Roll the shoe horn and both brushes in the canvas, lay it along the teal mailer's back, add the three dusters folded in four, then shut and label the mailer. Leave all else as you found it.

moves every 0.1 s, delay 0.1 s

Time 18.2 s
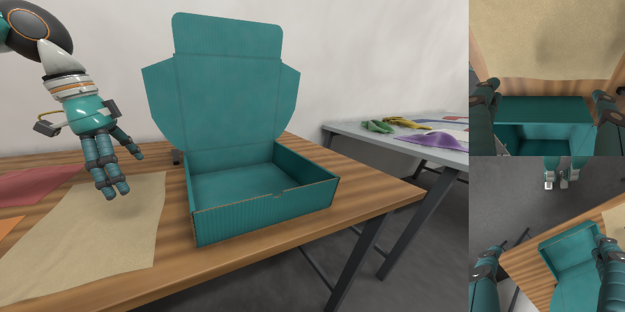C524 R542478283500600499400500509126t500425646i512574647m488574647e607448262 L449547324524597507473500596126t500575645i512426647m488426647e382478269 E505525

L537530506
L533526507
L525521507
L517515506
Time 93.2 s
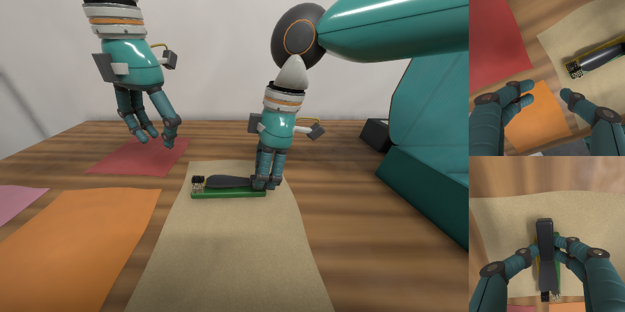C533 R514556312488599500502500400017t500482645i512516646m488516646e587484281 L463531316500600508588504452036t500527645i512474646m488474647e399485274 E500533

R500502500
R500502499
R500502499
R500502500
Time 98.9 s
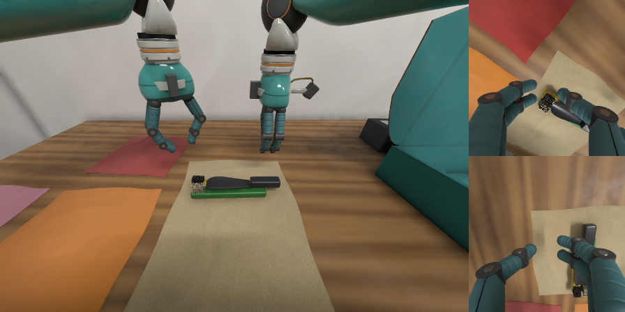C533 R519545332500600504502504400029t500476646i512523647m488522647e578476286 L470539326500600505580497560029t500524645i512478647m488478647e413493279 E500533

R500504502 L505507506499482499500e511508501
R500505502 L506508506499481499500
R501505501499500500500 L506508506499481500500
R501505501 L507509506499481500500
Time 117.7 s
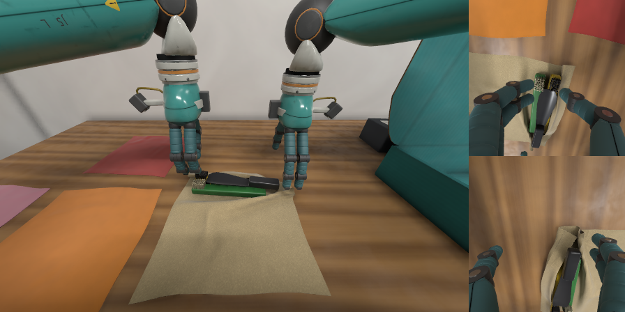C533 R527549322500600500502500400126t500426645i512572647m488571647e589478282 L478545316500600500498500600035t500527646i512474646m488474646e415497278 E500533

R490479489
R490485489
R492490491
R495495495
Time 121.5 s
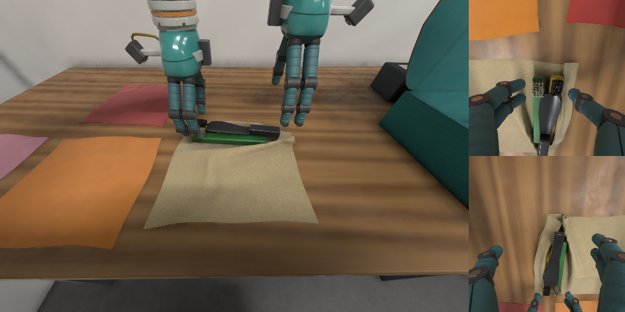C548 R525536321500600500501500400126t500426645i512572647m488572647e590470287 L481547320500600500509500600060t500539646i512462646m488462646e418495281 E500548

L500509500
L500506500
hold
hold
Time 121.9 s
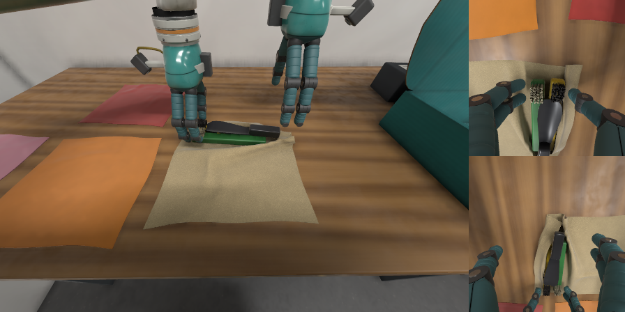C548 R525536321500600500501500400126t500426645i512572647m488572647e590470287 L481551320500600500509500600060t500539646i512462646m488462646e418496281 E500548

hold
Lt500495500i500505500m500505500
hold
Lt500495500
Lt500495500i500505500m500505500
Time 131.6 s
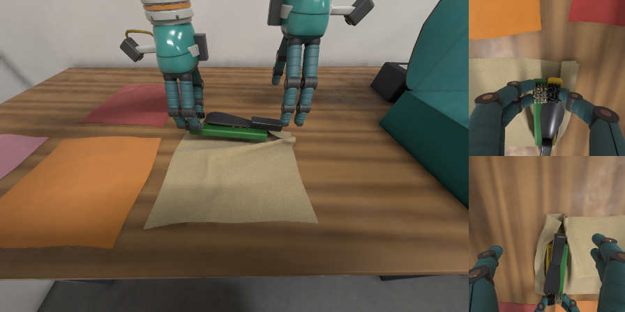C548 R525536321500600500501500400126t500426645i512572647m488572647e590470287 L481544320503600500509500600031t500524645i512476646m488476646e416494281 E500548

L500497496
L499496493500499498500
L500496490500498497500
L500498488500498498500
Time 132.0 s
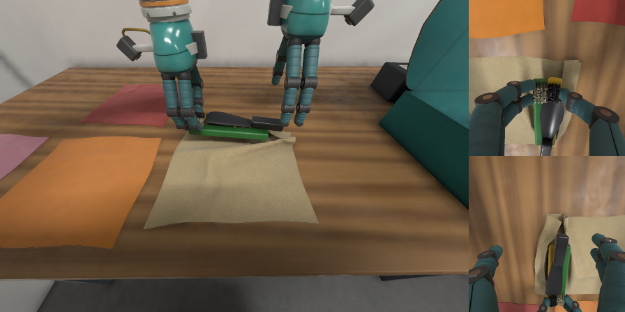C548 R525536321500600500501500400126t500426645i512572647m488572647e590470287 L481543318505600500509500600031t500524645i512476646m488476646e414494280 E500548

L500499487
L500500485500499500500
L500500484500498500500
L499501484
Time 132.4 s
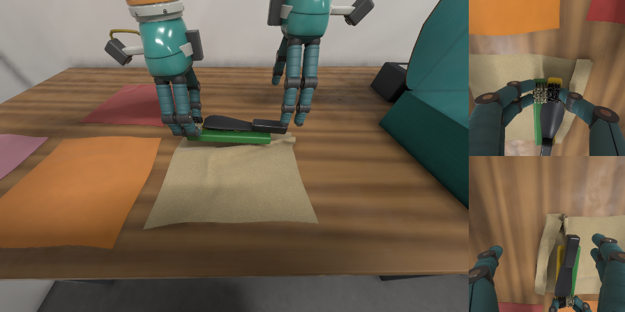C548 R525536321500600500501500400126t500426645i512572647m488572647e590470287 L481543311507600501506499600031t500524645i512476646m488476646e411496278 E500548

L499501485499499499500
L500501486499498499500
L500501486
L500502487500499501500
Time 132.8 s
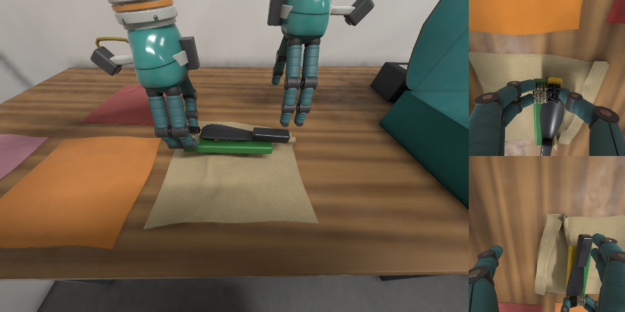C548 R525536321500600500501500400126t500426645i512572647m488572647e590470287 L481543304507600500503500600031t500524645i512476646m488476646e409498276 E500548

L501504488500499501500
L501507490
L500508493
L500507495500499501500
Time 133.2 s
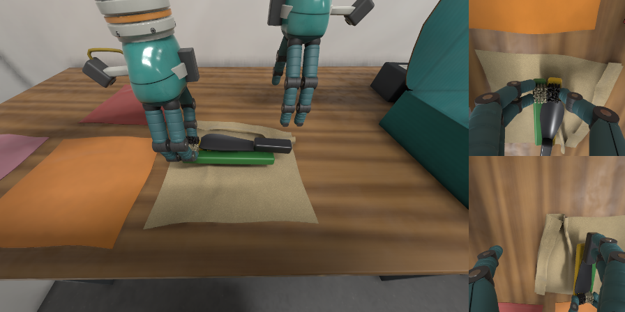C548 R525536321500600500501500400126t500426645i512572647m488572647e590470287 L481546300506600500502500600031t500524645i512476646m488476646e408500274 E500548

L500505497
L500503498
hold
L500500500
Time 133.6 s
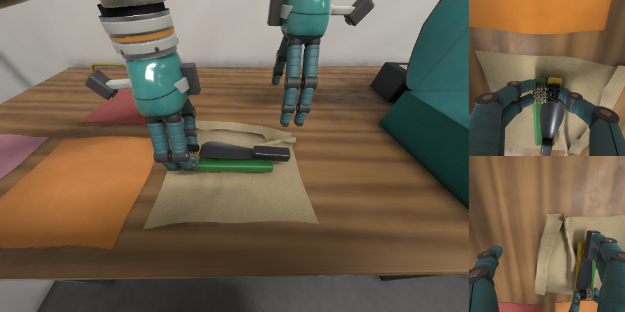C548 R525536321500600500501500400126t500426645i512572647m488572647e590470287 L481548298505600501502499600031t500524645i512476646m488476646e408501274 E500548

hold
hold
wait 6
L501501500500500502500
L501504501499501505500
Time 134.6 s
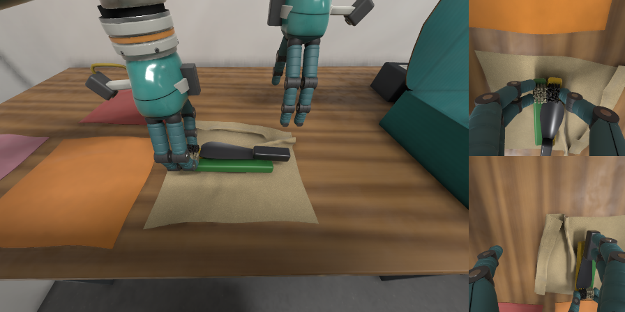C548 R525536321500600500501500400126t500426645i512572647m488572647e590470287 L481548298504600500502500600031t500524645i512476646m488476646e409501274 E500548

L500504501
L500503500500500502500
L500502499
L500502500
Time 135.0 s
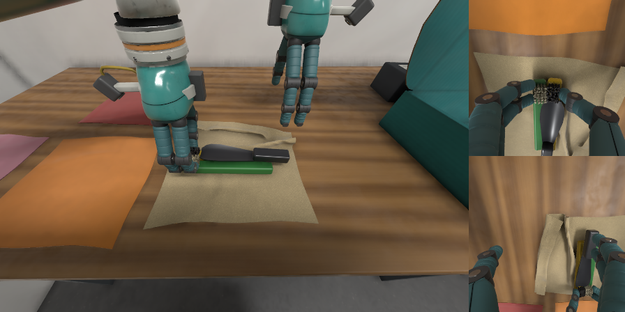C548 R525536321500600500501500400126t500426645i512572647m488572647e590470286 L481549298500600500502500600031t500524645i512476646m488476646e411501275 E500548

L500503500
L500503500
L500502500
L500500500
hold
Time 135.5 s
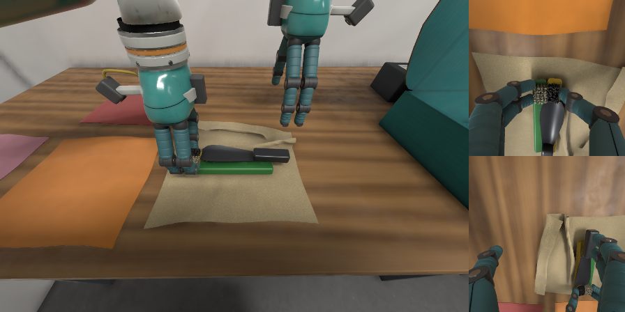C548 R525536321500600500501500400126t500426645i512572647m488572647e590470287 L481550299500600500502500600031t500524645i512476646m488476646e411501275 E500548

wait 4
L500500500
L500499500
hold
hold
hold
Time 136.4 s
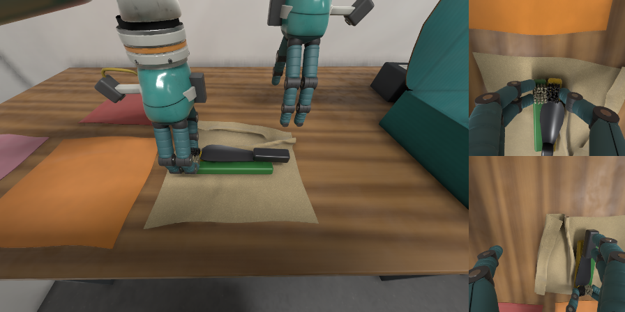C548 R525536321500600500501500400126t500426645i512572647m488572647e590470287 L481550299500600500502500600031t500524645i512476646m488476646e411501275 E500548

hold
Lt500486495i500511497m500511497
Lt500495499i500504499m500504499
Lt500501500i500499500m500499500
Lt500502500i500498500m500498500
Lt500503500i500497500m500497500
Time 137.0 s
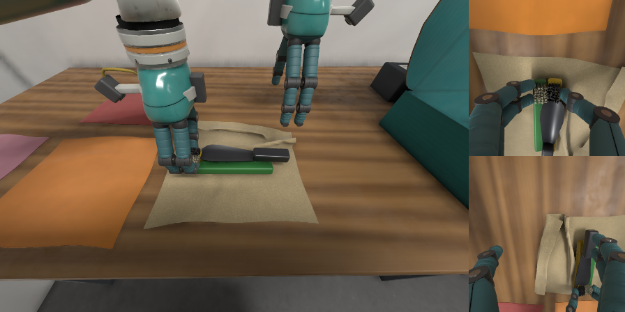C548 R525536321500600500501500400126t500426645i512572647m488572647e590470287 L481550299500600500502500600034t500526646i512475646m488475646e411501275 E500548

Lt500504500i500496500m500496500
Lt500508500i500492500m500492500
hold
hold
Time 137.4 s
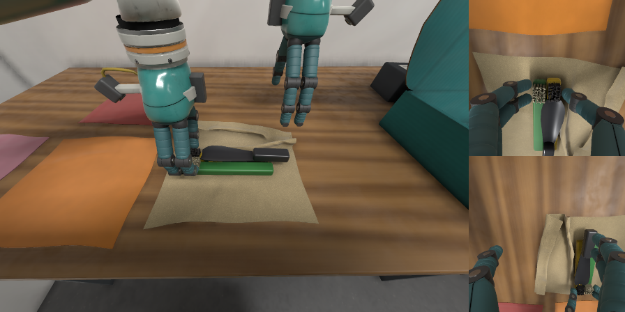C548 R525536321500600500501500400126t500426645i512572647m488572647e590470287 L481550299500600500502500600048t500533646i512468646m488468646e411501275 E500548

hold
Lm500499501
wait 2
R499500497t500509500i500492500m500492500 L500495500
R499499493t500513500i500488500m500489500 L500489500e497488505
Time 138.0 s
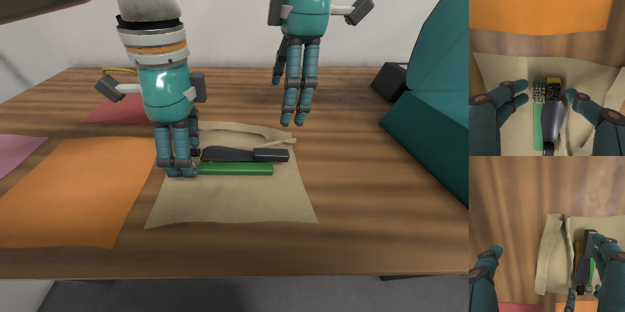C548 R525536321500600500502500400125t500428646i512570647m488571647e590470287 L481549298500600500502500600052t500535646i512466646m488466647e411500275 E500548

R498499488t500512500i500489500m500489500 L500483500e496480509
R498499484t500509500i500489500m500490500 L500481500e497482508
R498501480499500500500t500506500i500489500m500490500 L499486499499500500500e498488505
R497500477t500505500i500489500m500490500 L500490499499499500500e498489504
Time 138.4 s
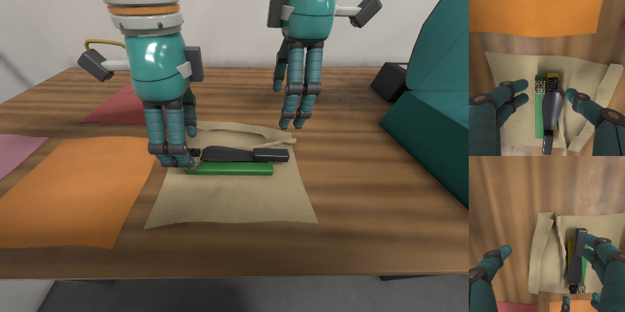C548 R524536314500600500502500400097t500442646i512555647m488557647e592470286 L481542298500600499502501600052t500535646i512466646m488466647e410493279 E500548

R497501475498500500500t500505500i500489500m500490500 L500494496498499500500e498491504
R498501474497500500500t500506500i500489500m500490500 L500497492498499500500e498493502
R498502473t500507500i500489500m500489500 L500499488498499500500e498497500
R498502473498500500500t500508500i500489500m500489500 L501498486498499500500
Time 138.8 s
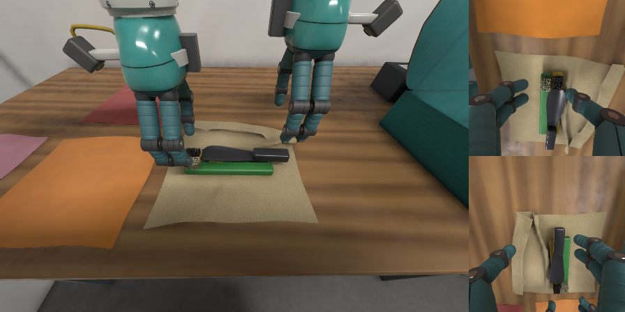C548 R523536302500600497501497400078t500448646i512543647m488545647e594470285 L481540295500600497501503600052t500535646i512466646m488466647e409490280 E500548

R498504473497500500500t500509500i500495500m500489500 L501500483497499500500
R498503474t500509500i500495500m500495500 L501499482
R498504474498500500500t500509500m500496500 L501499481498499500500
R499505474497500500500t500504500 L501499481498499500500e497497501
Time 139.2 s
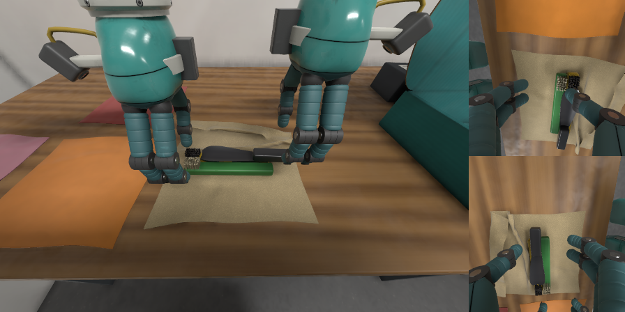C548 R522538290500600494501494400061t500458646i512536647m488536647e595473284 L482540287500600494499506600052t500535646i512466646m488466647e409492279 E500548

R499505474t500505500 L501500482498499500500e497490503
R499506475498500500500t500502499i500498499m500497499 L500500482497499500500e498494501
R499509477497500500500t500509499i500493499m500493499 L501503482497500500500e499502498
R499512478496500500500t500503499i500498499m500498499 L501509482497500500500e500508497
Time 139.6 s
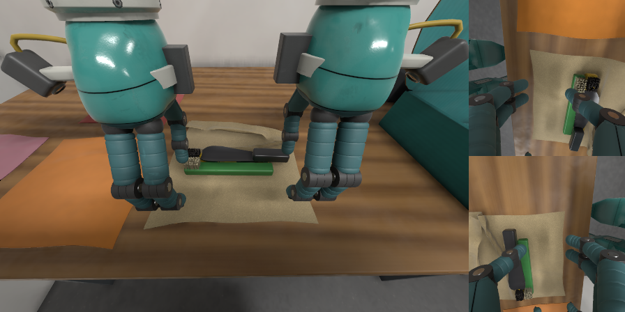C548 R521541279500600491501491400053t500463645i512533646m488533647e595476283 L482540279500600490498510600052t500535646i512466646m488466647e408490279 E500548

R499513481497500500500t500501500i500501500m500501500 L501511484497500500500
R499514484498499500500 L500511486497500500500
R500511489498500500500 L500509489
R500507493 L500507493499500500500
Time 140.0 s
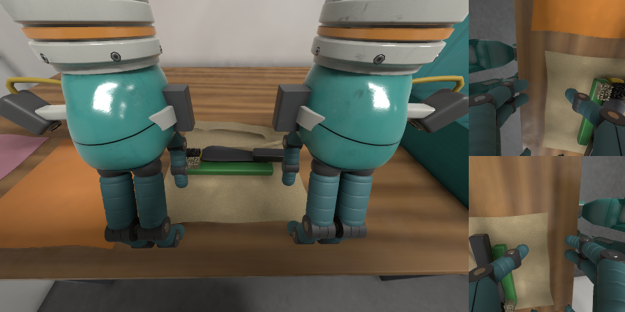C548 R521546272500599487502487401051t500465645i512533646m488533646e595479283 L482544273500599487498513599052t500535646i512466646m488466647e408493278 E500548

R500504496499500500500m500501500 L501504496
hold
L500500500
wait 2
R500500501 L500500501
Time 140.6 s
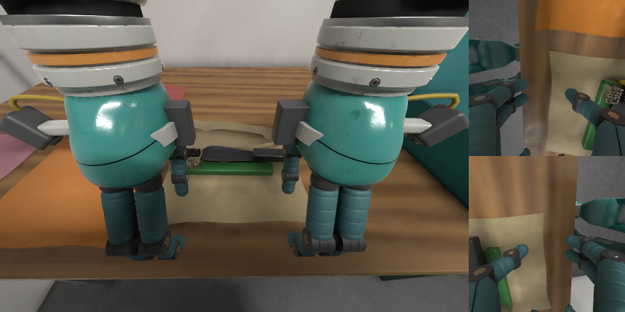C548 R521547271500599486502486401052t500465645i512534646m488534646e595481282 L482546271500599486498514599052t500535646i512466646m488466647e408494277 E500548

R500500502 L500500502 B498500500
R500500503 L500500503 B497500500
R500499503 L500500503 B496500500
R500499504 L500500505 B495500500
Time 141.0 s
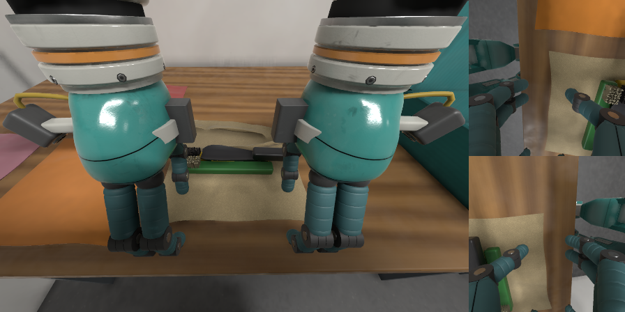C548 R521547271500599486502486401052t500465645i512534646m488534646e595481282 L482546272500599486498514599052t500535646i512466646m488466647e408494277 E500548

R500500506 L500500506 B494500500
R500500507 L500500507 B494500500
R500500508 L500500508 B493500501
R500500509 L500500509 B491499501
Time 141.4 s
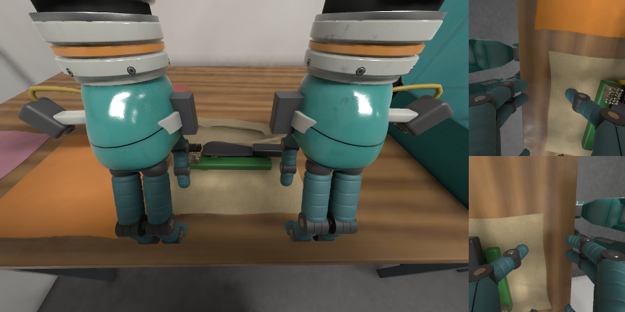C548 R519548274500599486501486401052t500465645i512534646m488534646e592481282 L480546276500599486499514599052t500535646i512466646m488466647e406494278 E500548

R500500509 L500500509 B490499500
R500500510 L500499510 B490500500
R499500511 L500500511 B489500500
R499499512 L500500513 B488500501
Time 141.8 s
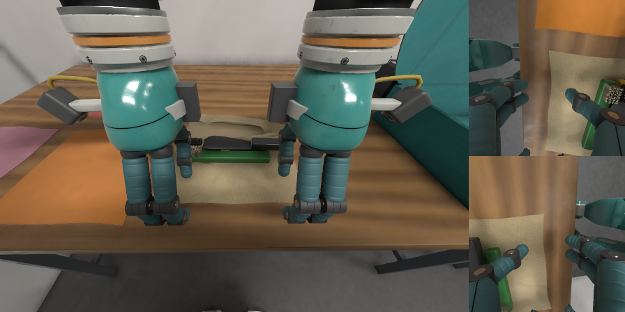C548 R520548278500599486501486401052t500465645i512534646m488534646e593480281 L481546279500599486499514599052t500535646i512466646m488466647e408493277 E500548

R500499513 L500500512 B487500501
R500500513 L500500513 B487500500
R500500513 L500500514 B486499500
R500500515 L500500515500501500500 B485499501
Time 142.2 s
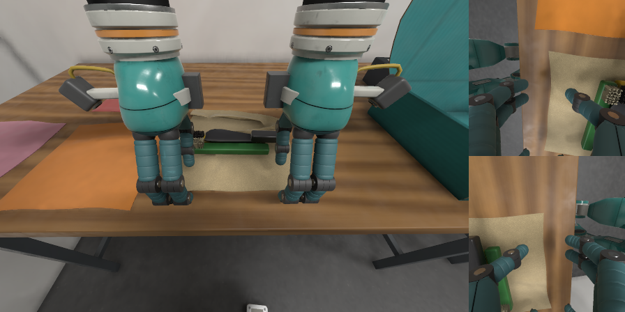C548 R522549283500599486502486401052t500465645i512534646m488534646e595481281 L483548284500599486498514599052t500535646i512466646m488466647e410493277 E500548

R500500515 L500500515 B485500501
R500500515 L500500515 B485500500
R499500516 L500500516 B484499500
R500500516 L500500516 B484499501
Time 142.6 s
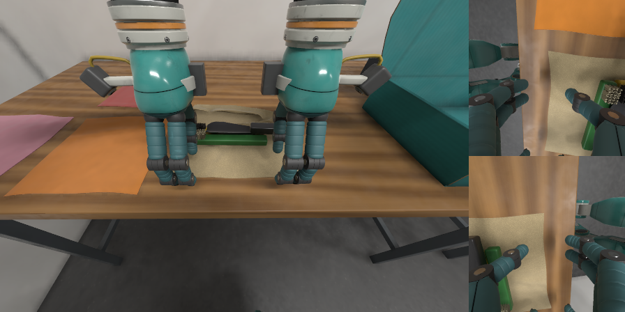C548 R518546290500599486501486401052t500465645i512534646m488534646e590478281 L480545291500599486499514599052t500535646i512466646m488466647e408489278 E500548

R501500516 L501500517 B483500501
R500499516500501500500 L500500517 B483500500
R499499516 L499500517 B483500500
R500500517 L500500517 B483499501
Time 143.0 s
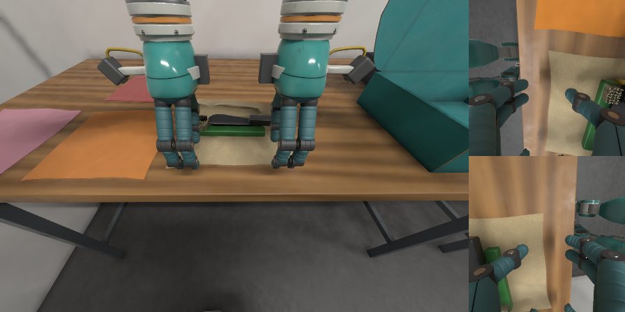C548 R519546296500599486501486401052t500465645i512534646m488534646e589477282 L481545297500599486499514599052t500535646i512466646m488466647e411488278 E500548

R500500517 L501500517 B483499501
R500500516 L501500517 B484500501
R500500516 L500500517 B484500500
R500500517 L499501517 B484500500
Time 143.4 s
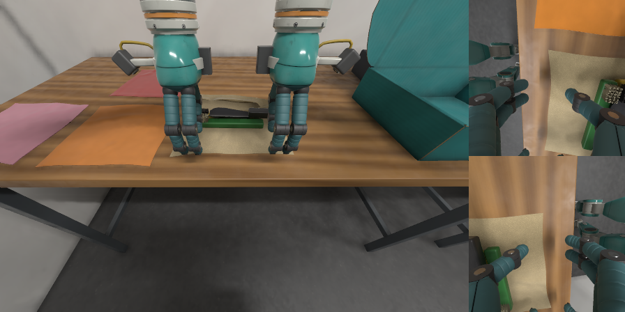C548 R516547304500599486501486401052t500465645i512534646m488534646e583478282 L477546305500599486499514599052t500535646i512466646m488466647e411488280 E500548

R500500516 L500500516 B484499501
R500500515 L501500515 B484499501
R500500514 L501500515 B484500500
R500500514 L500500515 B485500500
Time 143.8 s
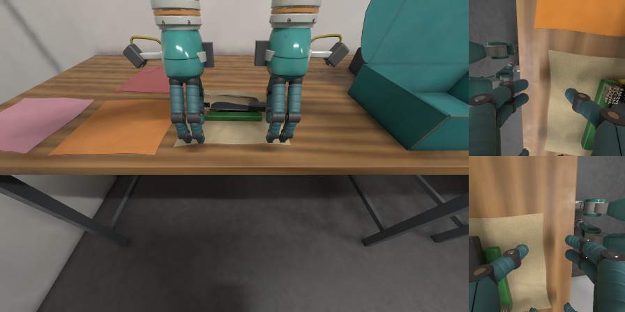C548 R522549311500599486500486401052t500465645i512534646m488534646e585480284 L483548312500599486499514599052t500535646i512466646m488466647e419489282 E500548

R499500514 L499500514 B486499501
R500500514 L500500514500501500500 B487499501
R501500513 L501500513 B487500500
R500500512 L500500513 B488500500
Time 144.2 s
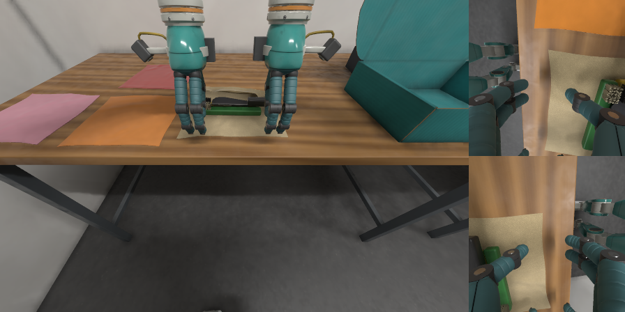C548 R519544320500599486500486401052t500465645i512534646m488534646e579474287 L481543321500599486501514599052t500535646i512466646m488466647e420482286 E500548

R499500511 L499500511 B489500501
R500499511 L500500511 B489500501
R500500510 L500501510 B490500500
R500500508e495496502 L500500508 B491499500
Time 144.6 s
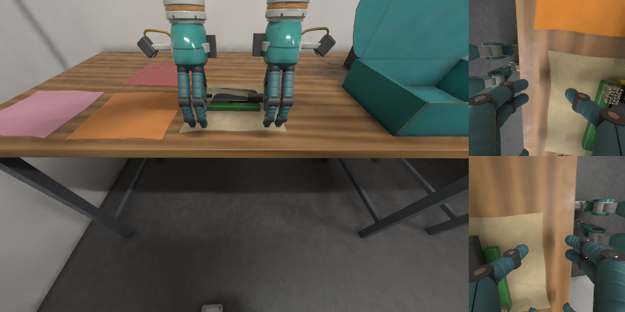C548 R519546321500599486500486401052t500465645i512534646m488534646e577477285 L481545323500599486500514599052t500535646i512466646m488466647e423484284 E500548

R500500508 L500500508 B492499500
R501500507500501500500 L501500508 B493500500
R500500506 L500500506 B494500500
R499500506 L499500505 B495500500
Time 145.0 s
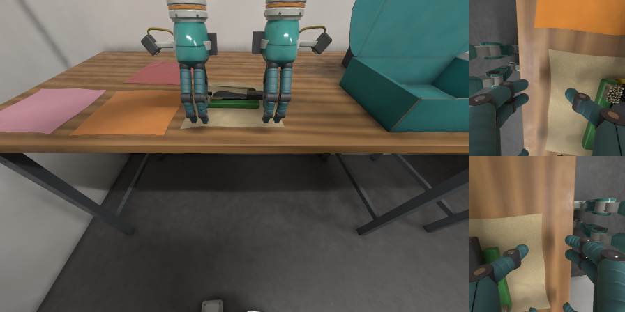C548 R519546325500599486499486401052t500465645i512534646m488534646e575476286 L481545327500599486501514599052t500535646i512466646m488466647e425483286 E500548

R500500504 L500500504 B496500500
R501500503 L501500503 B497500500
L501500502
B499500500
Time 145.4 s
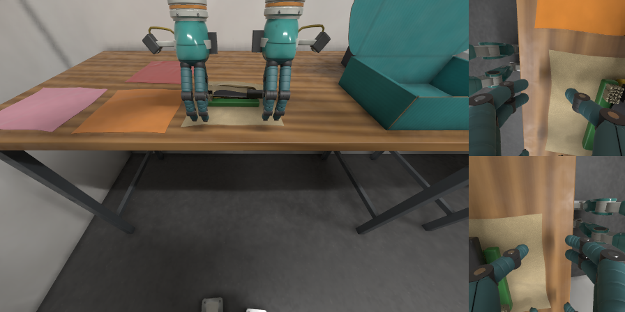C548 R520546327500599486499486401052t500465645i512534646m488534646e574475287 L481545329500599486501514599052t500535646i512466646m488466647e426483287 E500548

hold
hold
E500499
E500486
E500460
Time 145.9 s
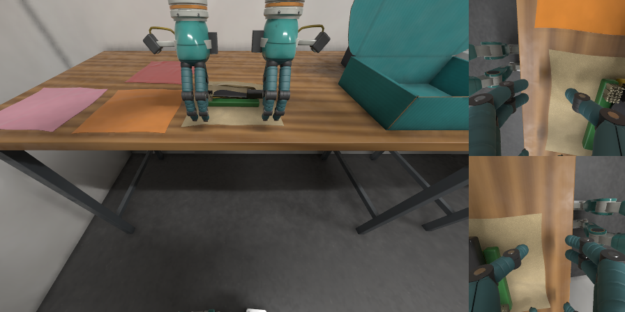C548 R519546327500599486499486401052t500465645i512534646m488534646e574475287 L481545329500599486501514599052t500535646i512466646m488466647e426483287 E500547

E500435
E500425
E500439
hold
